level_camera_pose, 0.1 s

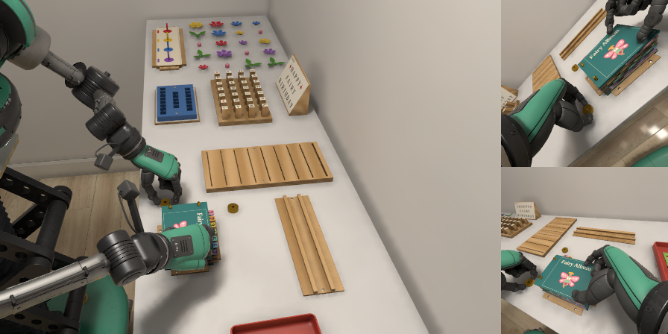R -109 658 607, -15 74 66, 97 0 23, 39, tips 16 9 124, 15 84 126, 6 43 75, -10 40 66, -21 39 60. L -180 705 763, -1 100 -1, -100 -1 3, 8, tips 15 -30 124, 15 -64 124, 7 -44 64, -10 -41 57, -21 -40 52. Base. Camera 719, 1 62 78, 100 -2 0
R473665402485574566597500523039t500500500i500500500m500500500r500500500l500500500 L455676441499600499400499503008t500500500i500500500m500500500r500500500l500500500 B500500500

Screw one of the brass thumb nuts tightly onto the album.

R473666402485574566597500523040t495500499i498501499l500501500 L455674441499600499400499503000t501488497i501510497m500499498
